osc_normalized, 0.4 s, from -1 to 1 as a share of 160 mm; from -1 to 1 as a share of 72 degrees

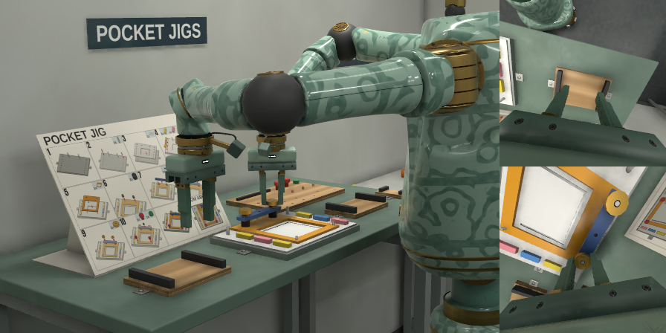R 469 -146 67, 0 0 -100, 94 33 0, 28. L 487 264 126, 0 0 -100, 35 94 0, 50. Base. Camera -39 1518 479, 31 -93 -19, -95 -32 -2

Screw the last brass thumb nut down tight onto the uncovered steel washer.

[0.000, 0.000, 0.000, 0.000, 0.000, 0.000, 0.29, 0.000, 0.000, 0.000, 0.000, 0.000, 0.000, 0.09, 0.000, 0.000, 0.000]
